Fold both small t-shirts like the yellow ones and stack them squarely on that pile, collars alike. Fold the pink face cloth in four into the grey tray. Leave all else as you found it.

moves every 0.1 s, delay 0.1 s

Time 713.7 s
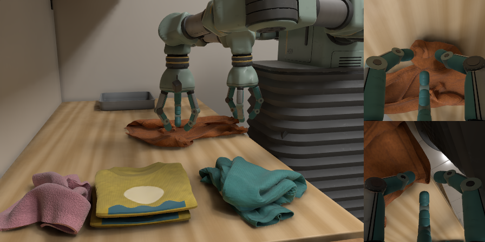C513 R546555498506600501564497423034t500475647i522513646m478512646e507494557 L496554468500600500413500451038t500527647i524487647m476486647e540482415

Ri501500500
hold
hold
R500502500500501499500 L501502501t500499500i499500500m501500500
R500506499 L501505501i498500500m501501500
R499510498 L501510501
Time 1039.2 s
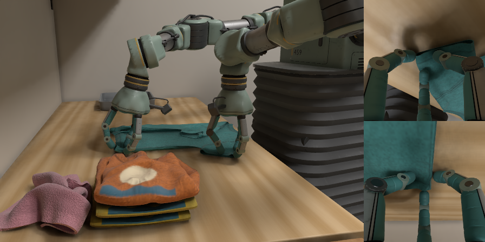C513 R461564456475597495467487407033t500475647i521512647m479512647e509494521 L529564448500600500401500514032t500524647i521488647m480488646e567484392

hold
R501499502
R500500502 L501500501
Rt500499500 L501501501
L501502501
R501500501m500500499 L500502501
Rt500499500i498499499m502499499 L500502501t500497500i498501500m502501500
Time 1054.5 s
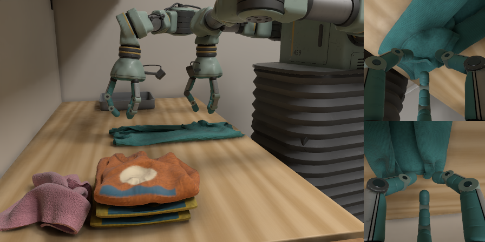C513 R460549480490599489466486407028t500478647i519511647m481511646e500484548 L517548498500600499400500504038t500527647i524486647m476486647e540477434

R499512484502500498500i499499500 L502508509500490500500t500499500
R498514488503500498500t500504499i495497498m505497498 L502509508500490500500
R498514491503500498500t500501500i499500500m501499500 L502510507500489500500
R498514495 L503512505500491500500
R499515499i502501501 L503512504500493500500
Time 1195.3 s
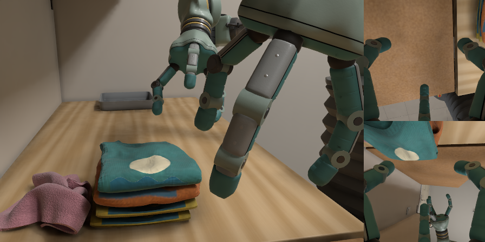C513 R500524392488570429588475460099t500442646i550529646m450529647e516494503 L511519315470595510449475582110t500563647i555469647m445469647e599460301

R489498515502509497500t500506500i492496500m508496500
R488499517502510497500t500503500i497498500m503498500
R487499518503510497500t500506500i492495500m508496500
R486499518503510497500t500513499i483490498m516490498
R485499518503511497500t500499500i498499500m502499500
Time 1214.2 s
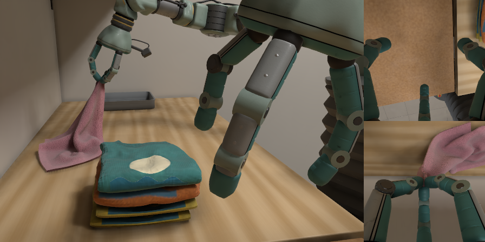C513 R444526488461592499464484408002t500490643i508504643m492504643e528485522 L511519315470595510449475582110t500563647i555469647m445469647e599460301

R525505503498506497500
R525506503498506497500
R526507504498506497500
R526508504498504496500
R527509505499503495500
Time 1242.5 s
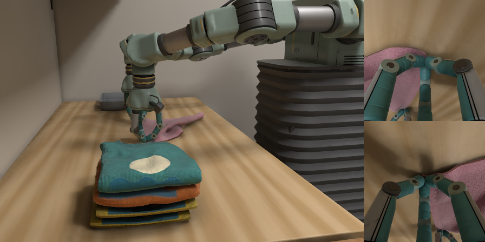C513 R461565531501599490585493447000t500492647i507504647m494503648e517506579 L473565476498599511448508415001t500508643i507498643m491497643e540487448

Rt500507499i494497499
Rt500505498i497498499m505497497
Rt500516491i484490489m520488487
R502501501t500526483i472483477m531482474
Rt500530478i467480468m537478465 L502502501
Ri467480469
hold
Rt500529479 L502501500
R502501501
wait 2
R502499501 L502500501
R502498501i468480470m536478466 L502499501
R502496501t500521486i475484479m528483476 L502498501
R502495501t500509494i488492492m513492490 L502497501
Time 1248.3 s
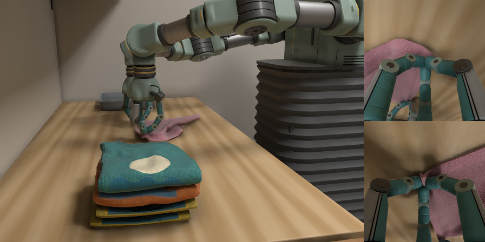C513 R462566527501600493585495447005t500487642i509505641m492503640e518506575 L474559478498599510448508415001t500508643i507498643m491497643e540483448

R502501501i504502503m496504504
Rt500497502i503502503m496503503
R502502501501501500500t500496503i504502503m496502503
Rm496502503
R503502501i504502502m496502502
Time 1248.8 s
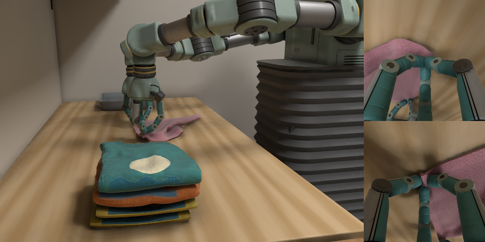C513 R462566527501600493584496447010t500487644i511507643m489506644e518506575 L474559478498599510448508415001t500508643i507498643m491497643e540483448

R503502501500500500500t500493502i506503502m495503502
R503501501t500490503i508505503m492505503
Rt500489503i509505503m491506503
Rt500490503i509505503m491506502
R502502502t500490502i509505502m492505501
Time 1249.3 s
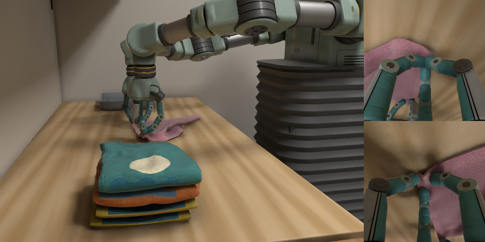C513 R462565527500600493584496446022t500481645i516509645m483510646e518506574 L474559478498599510448508415001t500508643i507498643m491497643e540483448

Rt500490502i508505502m493504501
Rt500491502i508505502m494504501
R502502502t500497501i503501501m500501500
Rt500509497i488493495m514492494
Rt500519492i476486487m526485486
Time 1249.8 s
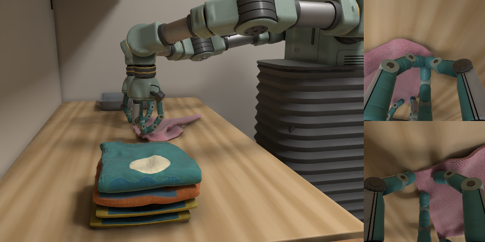C513 R462565527500600493584496446033t500476645i521512645m477513646e518506574 L474559478498599510448508415001t500508643i507498643m491497643e540483448

Rt500524488i471483481m530482480
Rt500518491i479488486m522487486
Rt500514493i482490488m519490488
R503499501t500513494i483490489m518490489
R502501501t500512494i484491490m517491489
Rt500510496i487493493m513493492
Rt500506498i491495496m509495496
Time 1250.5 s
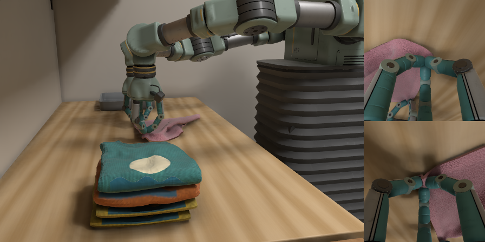C513 R462566527501600493584496446005t500488642i509505641m491505642e518506575 L474559478498599510448508415001t500508643i507498643m491497643e540483448

Rt500503499i495497498m505497498
R502502501t500501501i498499500m502499500
Rt500503499i495497498m505497497
Rt500507497i491494495m510494494
R503502501t500512494i485491490m516491490
Rt500518490i478486483m523487483
Rt500518489i477486482m523487482
Rt500518489m523486482
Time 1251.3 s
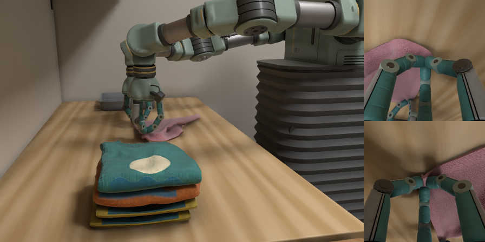C513 R462566527500600493584496446005t500489643i509506642m491505643e518506574 L474559478498599510448508415001t500508643i507498643m491497643e540483448

hold
Rt500518489
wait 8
R503498502 L502497500
R504494502 L502495501
R505491502499500500500 L502494501500500501500
R505488502499500501500 L502493501
R505487502m523487482 L503492501
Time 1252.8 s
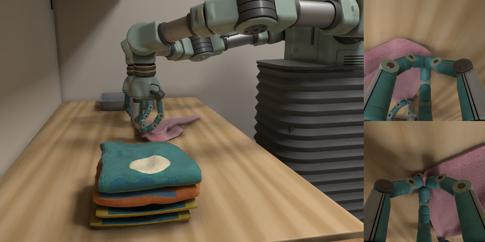C513 R462564527501600493584496446004t500489643i509505642m492504643e518506576 L474558478498599510448508415001t500508643i507498643m491497643e540482448

R505486501499500501500 L503492501500500501500
R505487501t500519489 L503492501
R505486501499500501500 L503493501500500502500
R505486502 L503492501
R505486502499499501500i476486482m523487481 L503491501
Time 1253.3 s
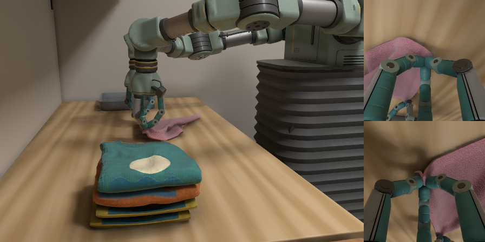C513 R464560528499600492584496446004t500490643i509505642m492504643e517505580 L475556478496599510448507415001t500508643i507498643m491497643e541480446

R506486502t500519488 L503490501499500501500
R506485502498500500500 L503490501
R507485502 L504490501499500501500
R507485502499500501500m523488482 L504490501500500501500
R507485501499500501500 L504489502500500502500
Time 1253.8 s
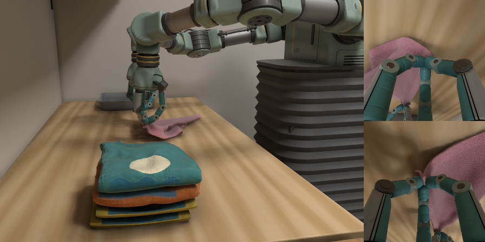C513 R466554528499599490585496447002t500489644i509505643m493502642e516503584 L475552478495599509448505415001t500508643i507498643m491497643e542477445

R507484502499500502500i476486481 L504489502
R507483502 L505488502500500502500
R508483502499500502500 L506487501
R509483502 L507486502500500502500
R510483502499500502500 L507485502499500502500
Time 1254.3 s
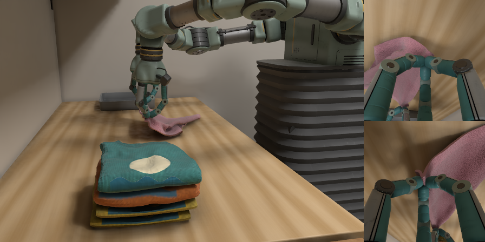C513 R468548529496599489585497447002t500489644i509505643m493502642e516501588 L477548478492599510448504415001t500508643i507498643m491497643e543474442

R511483502 L509485502499500503500
R510483503500500502500 L510484502
R511483503500500502500 L511483502500500502500
R512482502500500502500 L511482503500500502500
R512482503499500502500 L513482503500500502500
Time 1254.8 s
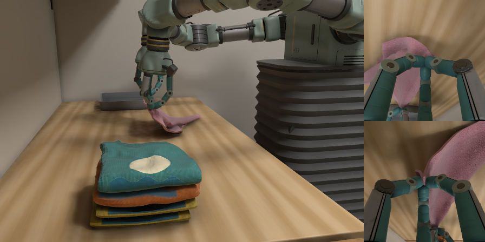C513 R472541529493599488585500447002t500489644i509505643m493502642e516498592 L480542479489599509448502415001t500508643i507498643m491497643e546469439

R513482503499500503500 L513481503499499503500
R513482503 L515481503
R514482503500500503500 L515481503499500503500
R514482503 L515481503
R514483502499500502500 L514482503500500502500
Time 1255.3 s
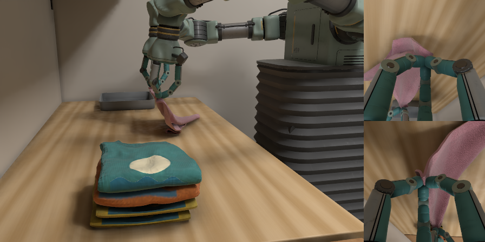C513 R477534530489599488585502447002t500489644i509505643m493502642e516494597 L485534480485599508448499415001t500508643i507498643m491497643e550464435

R510488502 L511486502
hold
hold
hold
hold
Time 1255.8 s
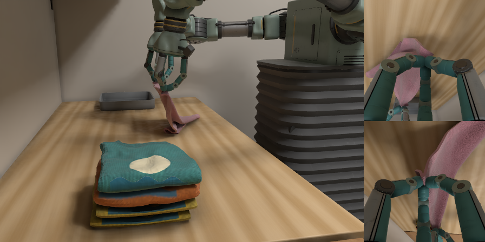C513 R480531530488598487585503447002t500489644i509505643m493502642e516491600 L488530481484598508448498414001t500508643i507498643m491497643e552461432

hold
hold
R500498500 L502499500500500501500
R500498500
R500498500500501501500 L501499500
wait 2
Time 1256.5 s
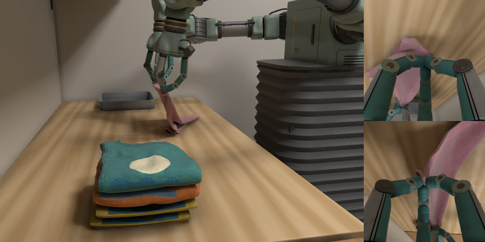C513 R479531530488598487585503447002t500489644i509505643m493502642e516491600 L488530480484598508448498414001t500508643i507498643m491497643e552461432

hold
hold
R506493501 L506493501499500501500
R510488502500500501500 L511487502
R514483503500500502500 L514482503499500502500
R515482504500500503500 L515481503500500502500
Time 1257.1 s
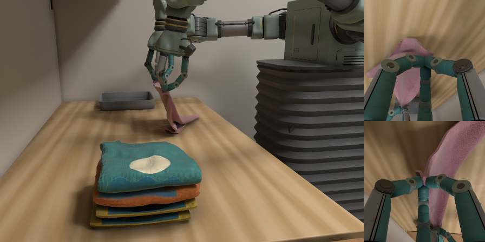C513 R480529530487598487584504446002t500489644i509505643m493502642e516489600 L489529481483598507448497414001t500508643i507498643m491497643e553459431

R514482504 L514482503500500502500
R513483503500500502500 L514483503500500502500
R513483503 L514483503
R514483503499500501500 L514483503500500502500
R514484503499500501500 L514483503
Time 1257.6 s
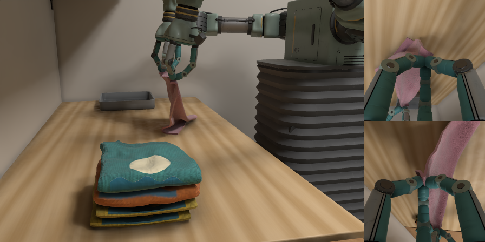C513 R486522532484598487584507446002t500489644i509505643m494502642e516483604 L495521482480598507448496414001t500508643i507498643m491497643e558454428

R514484503 L514484503
R514485503500500502500 L514485503499500501500
R513485503 L513485503
R513486503 L513486503499500501500
R513486503500500501500 L513486503500500501500
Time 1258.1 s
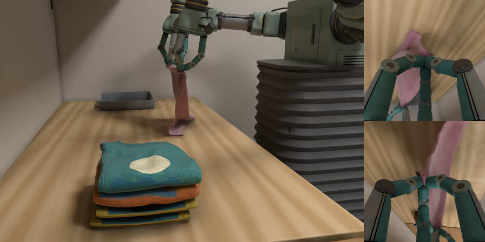C513 R491516532482597486584508446002t500489644i508505643m494502642e517478606 L500516483478597507448494414001t500508643i507498643m491497643e561451427

R513486503 L513487503500500502500
R512487503500500501500 L512487503
R512487503499500501500 L512487503
R511488502 L511488502500500501500
R511489502500500501500 L511489502
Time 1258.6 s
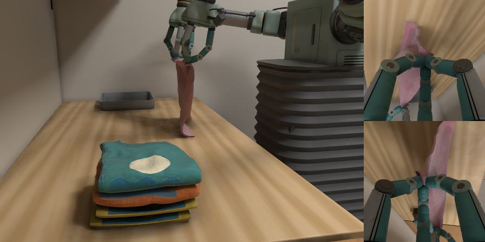C513 R496511533480597486584509446002t500489644i508505643m494502642e518473608 L505511484476597506449493414001t500508643i506498643m491497643e564448426

R511489502500500501500 L511489502500500501500
R511489502500500501500 L511489502
R510489503 L511490503499500501500
R510490503500500501500 L510490503
R510491503500500501500 L510490503499500501500
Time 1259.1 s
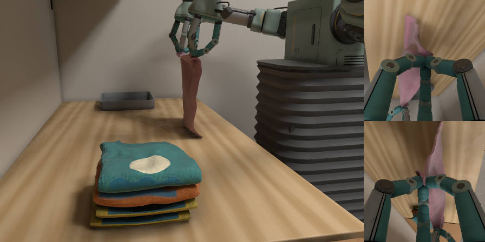C513 R500507534479597486584510446002t500489644i508505643m494501642e519469609 L509507484475597506449492414001t500508643i506498643m491497643e567445424

R510491502 L510490502500500501500
R509490502500500501500 L510491502
R510490502500500501500 L509491502500500501500
R509491502 L509491502e505493501
hold
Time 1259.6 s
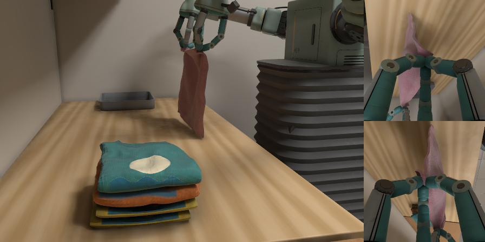C513 R504503535478596486583511446002t500489644i508505643m494501642e520465611 L513503485474596506449491414001t500508643i506498643m491497643e569443424

R504496501
hold
hold
hold
hold
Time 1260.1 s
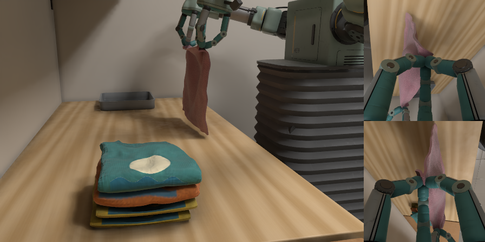C513 R505502535477596486583512446002t500489644i508505643m494501642e521464611 L514502485473596506449491415001t500508643i506498643m491497643e570441424

R501499500499500501500
hold
R501499501
hold
hold
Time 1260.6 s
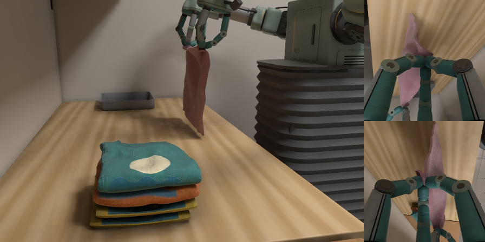C513 R505502535477596485583512446002t500489644i508505643m494501642e521464611 L514502485473596506449491415001t500508643i506498643m491497643e570441424

hold
hold
hold
hold
hold
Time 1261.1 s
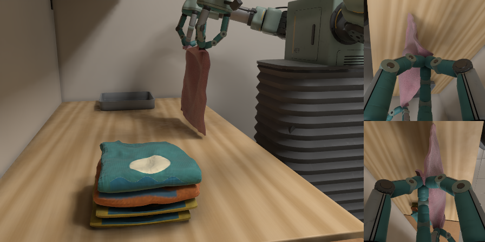C513 R505502535477596485583512446002t500489644i508505643m494501642e521464611 L514502485473596506449491415001t500508643i506498643m491497643e570441424

hold
hold
hold
hold
hold
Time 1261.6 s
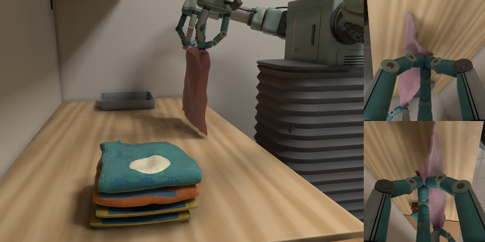C513 R505502535477596485583512446002t500489644i508505643m494501642e521464611 L514502485473596506449491415001t500508643i506498643m491497643e570441424

R499501500 L499500500500499501500
R497504499e496511496 L497502500
R495507498 L494504499
R494508498 L493504499
R493508499 L493505499
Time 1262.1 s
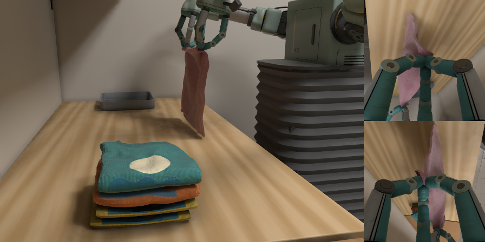C513 R504503535477596485583512446002t500489644i508505643m494501642e520466611 L513502485473596506450491414001t500508643i506498643m491497643e570441424

R493507499 L494505499
R493507499 L493505499
R493508499500500501500 L493505499
R493509499 L492505499
R493509499 L492506499
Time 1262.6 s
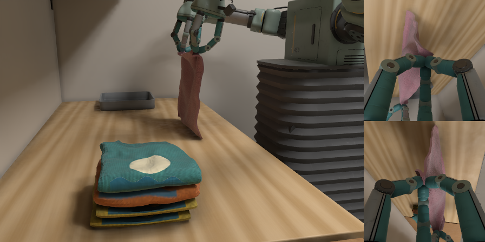C513 R501507534477596485583512446002t500489644i508505643m494501642e519470610 L510505484473596506450491414001t500508643i506498643m491497643e568443425

R492509498 L492507499
R491509498 L492507498
R491509498 L491507498
R491509498 L490508498
R491510498 L490509499
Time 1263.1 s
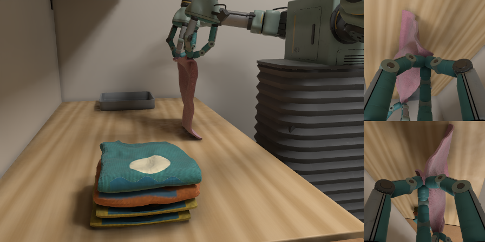C513 R497512533476596485583512446002t500489644i508505643m494501642e518475609 L506508484473596506450491414001t500508643i506498643m491497643e565445425

R490510498 L490510498
R489511498500501500500 L490510498
R489510498 L489511498
R488510498 L489511498
R489511498 L488511498500500500500
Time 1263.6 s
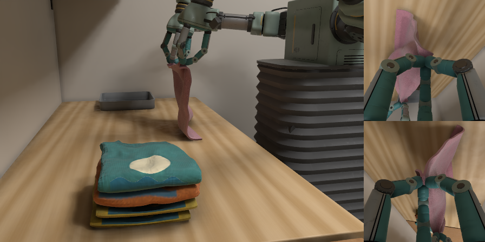C513 R492517532476596485583512445002t500489644i508505643m494501642e517479607 L501513483473596506450491414001t500508643i506498643m491497643e563449426

R488511498500500500500 L488512498
R488512498 L488512498500500499500
R488512498500500499500 L488513498
R488512498 L488513498
R488513498 L488513498
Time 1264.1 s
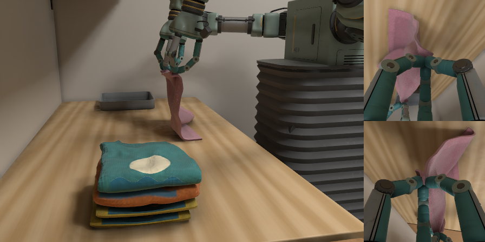C513 R486522531477596486583512445002t500489644i508505643m494501642e517484605 L495519482474596506450491414001t500508643i506498643m491497643e559453428

R488513498 L488513498500500500500
R488514498500500500500 L488514498500500499500
R488514498500500499500e499520489 L488514498
R488514498e499517489 L488514498501500499500
R488514498e500518491 L488513497
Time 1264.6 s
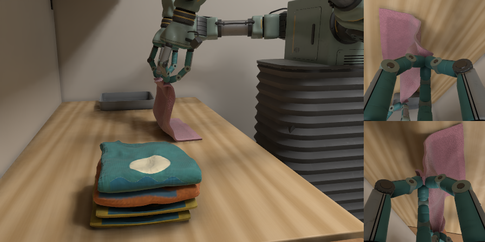C513 R481528530478596486583511445002t500489644i508505643m494501642e516490603 L490525481475597506449492414001t500508643i506498643m491497643e555457430

R489513498500500500500 L489513498
R489513498500500499500 L490513498500500499500
R490513498 L490513498
R490513498 L490513498
R491512498 L490513498
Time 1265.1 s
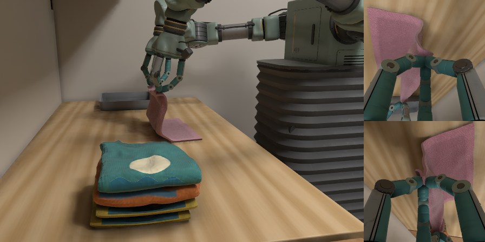C513 R475534529480597486583509446002t500489644i508505643m494501642e516496600 L485531480476597507449493414001t500508643i506498643m491497643e552462432

R491511499500500500500 L491512499500500500500
R491510499 L492512498
R491510499 L492511498
R492509498500500500500 L492511498
R493509498 L492510499500500500500
